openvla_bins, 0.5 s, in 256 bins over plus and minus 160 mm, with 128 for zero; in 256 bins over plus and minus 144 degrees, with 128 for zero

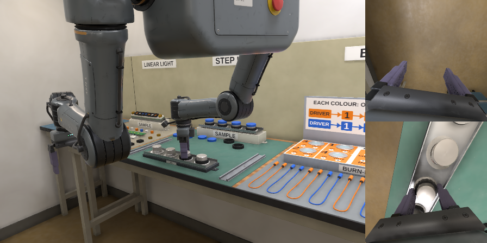R 12 140 1266, 6 98 21, 15 -22 96, 55. L -363 144 946, 6 98 21, -77 18 -61, 94. Base. Camera 450, -6 -98 -21

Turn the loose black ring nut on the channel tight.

128 128 128 131 170 137 134 128 128 128 128 128 128 255 128 128 128
